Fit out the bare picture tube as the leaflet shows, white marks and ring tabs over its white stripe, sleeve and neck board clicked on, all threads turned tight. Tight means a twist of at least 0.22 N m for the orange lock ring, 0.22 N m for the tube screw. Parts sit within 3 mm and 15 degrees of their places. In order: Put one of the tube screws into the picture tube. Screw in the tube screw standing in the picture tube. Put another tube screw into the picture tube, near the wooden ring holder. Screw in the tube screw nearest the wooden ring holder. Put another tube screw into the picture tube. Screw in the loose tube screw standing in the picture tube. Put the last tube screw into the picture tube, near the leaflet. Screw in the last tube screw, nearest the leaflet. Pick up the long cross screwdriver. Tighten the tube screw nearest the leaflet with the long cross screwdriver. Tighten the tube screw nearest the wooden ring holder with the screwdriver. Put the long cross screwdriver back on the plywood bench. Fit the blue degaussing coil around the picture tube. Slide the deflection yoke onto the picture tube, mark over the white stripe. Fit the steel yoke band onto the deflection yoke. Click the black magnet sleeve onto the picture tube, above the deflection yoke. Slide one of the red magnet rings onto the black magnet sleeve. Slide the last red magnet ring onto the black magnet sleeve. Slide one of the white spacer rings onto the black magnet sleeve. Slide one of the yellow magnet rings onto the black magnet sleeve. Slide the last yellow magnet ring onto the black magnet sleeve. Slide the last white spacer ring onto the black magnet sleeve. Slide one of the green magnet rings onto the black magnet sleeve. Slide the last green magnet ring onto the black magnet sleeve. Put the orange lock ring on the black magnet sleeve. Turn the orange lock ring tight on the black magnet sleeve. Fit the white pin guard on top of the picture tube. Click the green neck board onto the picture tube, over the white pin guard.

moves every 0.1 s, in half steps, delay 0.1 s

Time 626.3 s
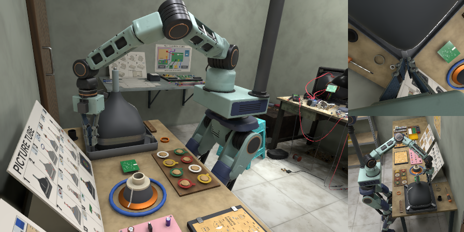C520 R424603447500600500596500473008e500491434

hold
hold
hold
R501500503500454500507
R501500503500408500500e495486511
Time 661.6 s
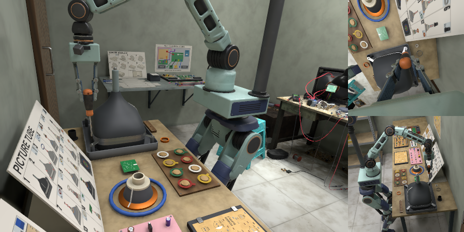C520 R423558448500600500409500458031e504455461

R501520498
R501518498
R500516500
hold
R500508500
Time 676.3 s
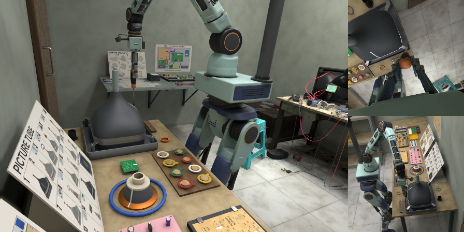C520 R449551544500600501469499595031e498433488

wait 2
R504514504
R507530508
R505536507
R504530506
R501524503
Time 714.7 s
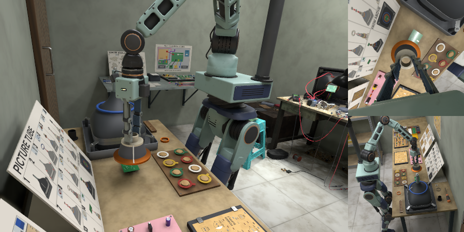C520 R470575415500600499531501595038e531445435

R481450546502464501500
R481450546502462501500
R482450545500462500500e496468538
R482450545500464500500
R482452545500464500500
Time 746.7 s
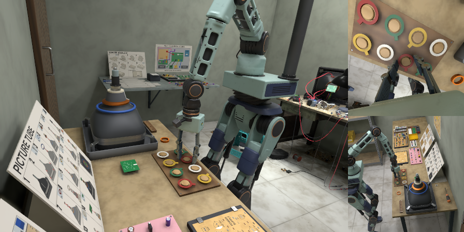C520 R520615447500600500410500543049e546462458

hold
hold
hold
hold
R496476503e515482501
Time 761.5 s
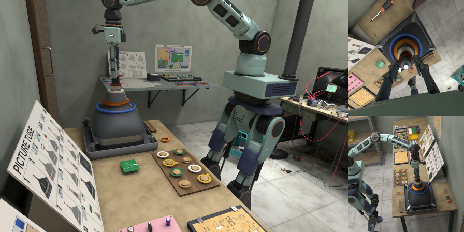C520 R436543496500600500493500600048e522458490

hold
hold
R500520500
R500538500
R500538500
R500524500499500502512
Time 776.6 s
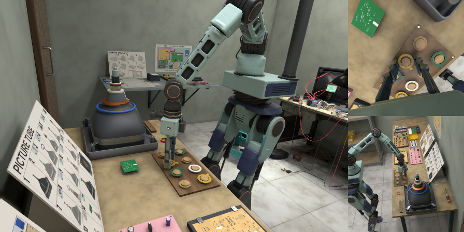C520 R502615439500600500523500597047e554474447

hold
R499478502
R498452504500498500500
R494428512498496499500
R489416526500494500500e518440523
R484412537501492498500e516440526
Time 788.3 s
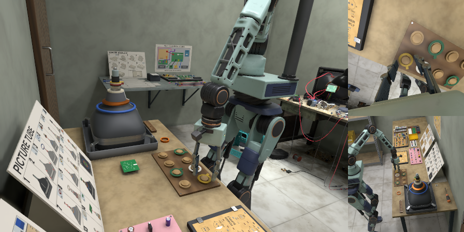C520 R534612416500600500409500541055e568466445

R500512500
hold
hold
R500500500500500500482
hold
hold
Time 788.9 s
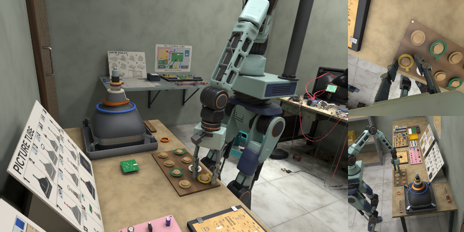C520 R534615416500600500409500541055e567468444

hold
hold
hold
hold
hold
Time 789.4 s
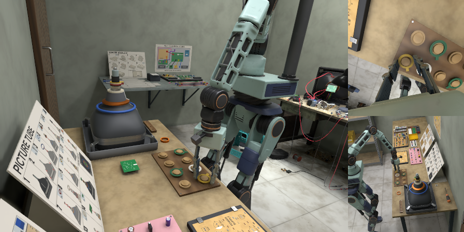C520 R534615416500600500409500541048e567468444

R496478503500502500500e512484504
R488454510500504500500
R469438525500506500500
R452432541500508500500
R442430547500512500500
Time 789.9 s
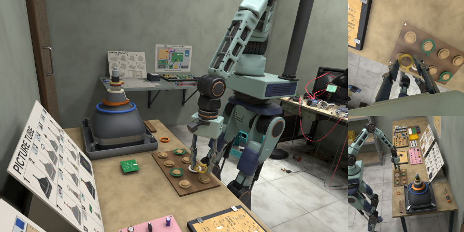C520 R529604420500600500410500544048e568461447

R440430548503512499500
R438430551503512499500
R438432551500512500500
R437432553500512500500e489464535
R438432551502512501500
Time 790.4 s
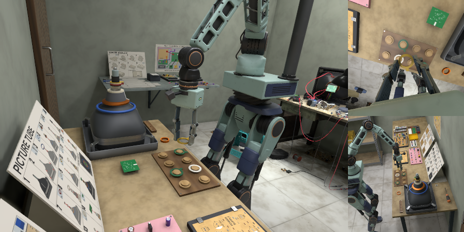C520 R512585434500600499416500554048e562448459

R437432549502512501500
R435432552500512500500
R434434554501512498500
R435436552501512498500
R432436553502512501500
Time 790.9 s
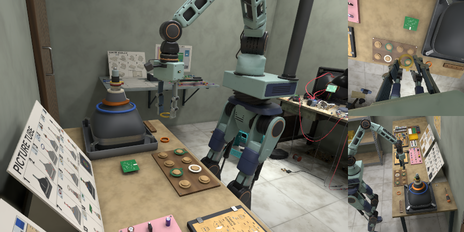C520 R494566449500600500423500563048e559440469

R435438552502512501500
R435438552500512500500
R434438554500510500500e478498520
R432438558500510500500
R433440556500512500500
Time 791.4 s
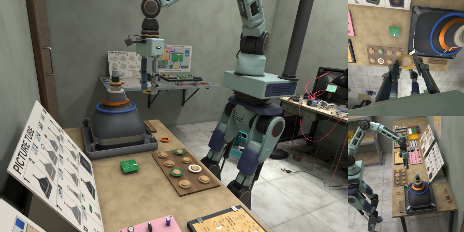C520 R476548464500600500430500571048e553437477

R432444555502512501500
R429444556502512501500
R428446558500512500500
R427448559499512502500
R426454561499512502500
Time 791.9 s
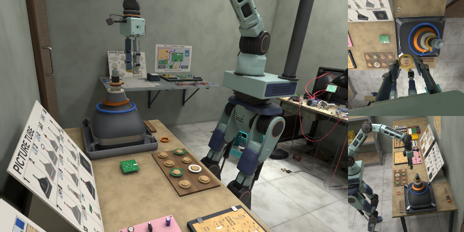C520 R457532479500600500439500579048e543439484

R427464559500512500500
R428484558500512500500
R435506552499510502500
R456524534499506502500e463538515
R481530515499504502500
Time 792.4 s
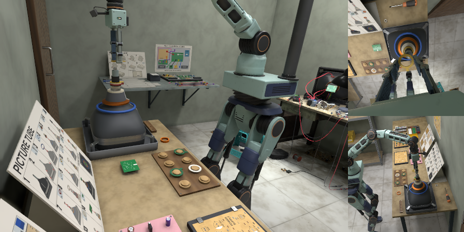C520 R438527495501600500447500585048e526450493

R494520504
hold
hold
R500520500
R498542499
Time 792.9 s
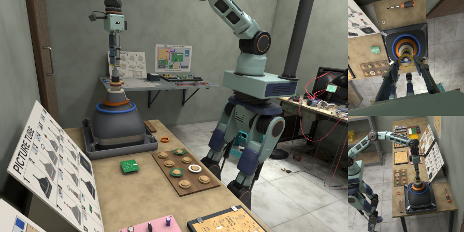C520 R436531496500600500448500586048e524453493

R498550499
R500546500
R500534500
R499522502
hold
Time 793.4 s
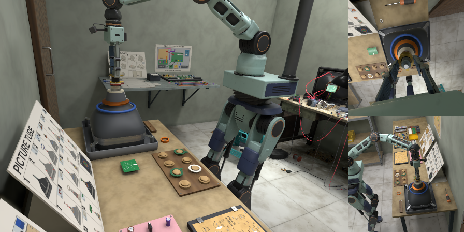C520 R436542495500600500448500586048e523456492

R500506500
hold
hold
hold
R501504503
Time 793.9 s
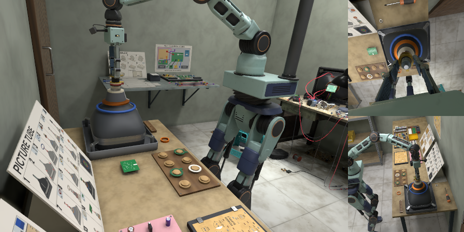C520 R436543495500600500448500586048e522456492

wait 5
R500504504
hold
hold
R499502502
hold
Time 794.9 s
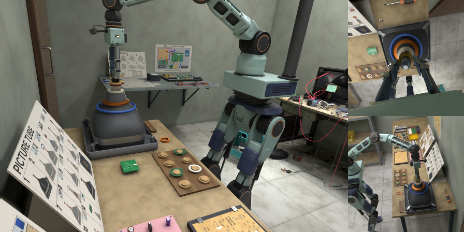C520 R436543496500600499448500586048e522456492

hold
hold
R501514503
R501526503
R499528502
R499520502502500501512
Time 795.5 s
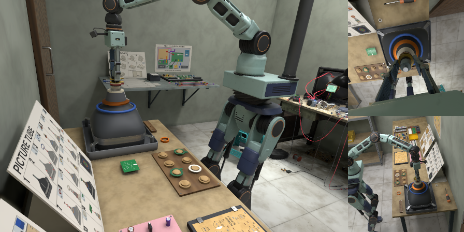C520 R436547496500600499448500586048e522457492

R499510502502500501500
hold
R500502500
hold
hold
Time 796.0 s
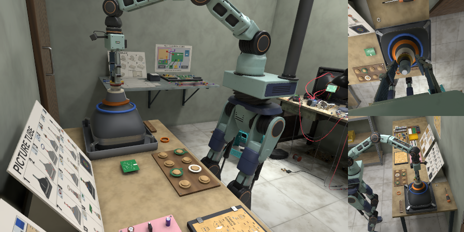C520 R436549496500600500448500586060e522458492

hold
R500478500
R500452500
R503424499500498500500
R507410495500496500500e516476504
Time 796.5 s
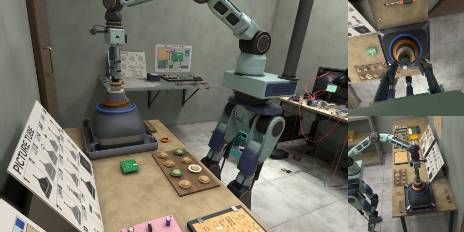C520 R436542496499600500448500585060e523456492

R526412480500492500500
R550432463501488498500
R570468450501488498500
R578508443501488498495
R581534443501488498500
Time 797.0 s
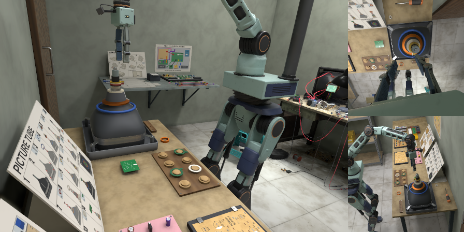C520 R449525488499600500441499580060e534444490

R578544443500488500500
R575552446500488500500e550476472
R574556448501486498500e543486473
R571560449499486497500e536490478
R570560450499488497500
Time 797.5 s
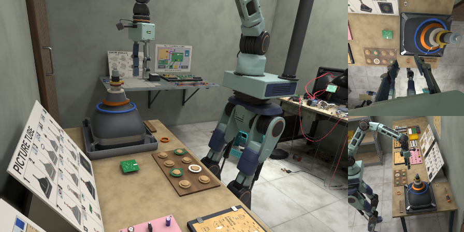C520 R470539472499600500431499572055e550435482

R567562451500488500500
R567566451500488500500
R567568451500488500500
R566568455500488500500
R564566454501488498500
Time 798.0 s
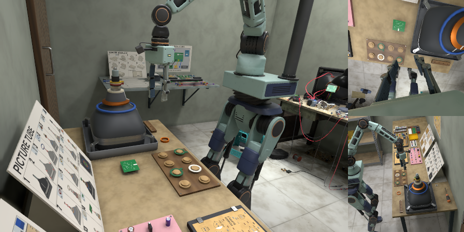C520 R488557459499600500423499564055e557435476

R564570454501488498500
R564570454500488500500
R563570456498488499500e511524465
R564572454498486499500
R560572457500486500500
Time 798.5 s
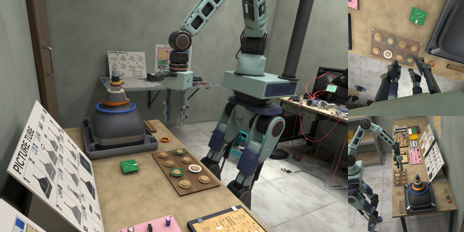C520 R506577447500600501416500554055e560440467

R562574458500488500500
R560572457497488501500
R557572459497488501500
R549566465500490500500
R539552473500492500500
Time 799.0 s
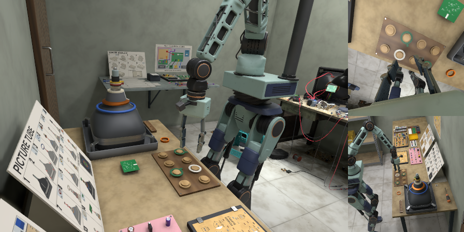C520 R523597435500600501410499544055e562450457

R524536483498494499500
R511516492
hold
R500500500
hold
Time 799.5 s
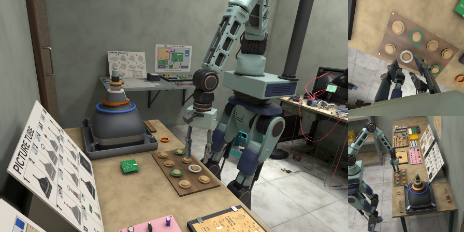C520 R527604432500600500409500541055e562456453

hold
hold
R498514499
R497530501
R497538501
R498538499
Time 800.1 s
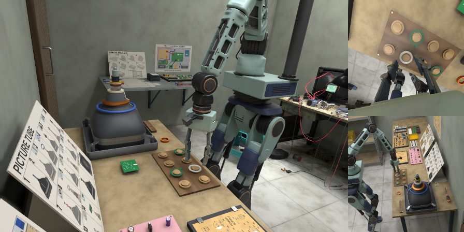C520 R527607432500600500409500541055e560458452

R500532500
R500524500
R500512500
hold
hold
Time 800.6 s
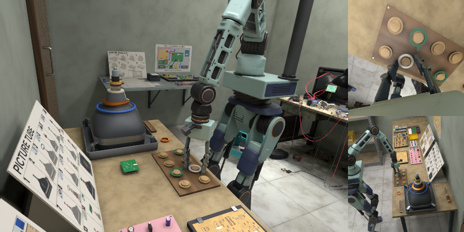C520 R527615432500600500409500541055e557464450

R500500500500500500482
hold
hold
hold
hold
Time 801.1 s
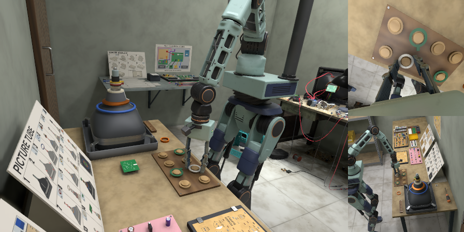C520 R527615432500600500409500541048e557464450

hold
hold
hold
R495478504e512482504
R488454510
R471436521
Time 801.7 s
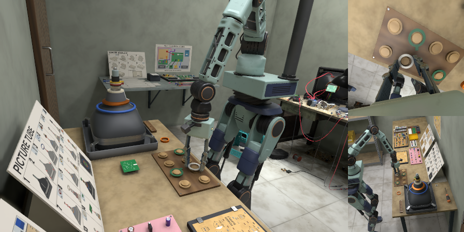C520 R526611432500600500409500541047e558463451

R451428534500502500500
R443426541
R440424543500502500500
R440424543503502499500
R437426544503504499500
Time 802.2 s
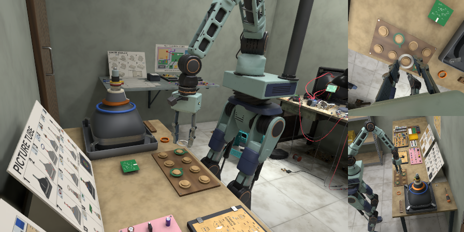C520 R512591442500600499409500542047e556449461

R437428544e498468535
R436428546500502500500e496470534
R437430544500502500500
R437430544
R434430545502502501500
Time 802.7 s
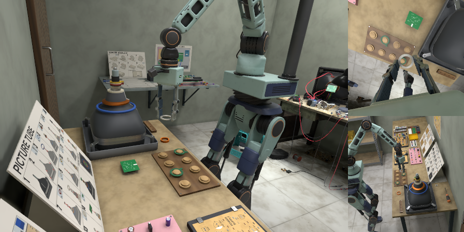C520 R495571455500600500410500544047e554439472

R436430546
R434432545500502500500
R433432549500504500500
R433434549
R432434546500502500500
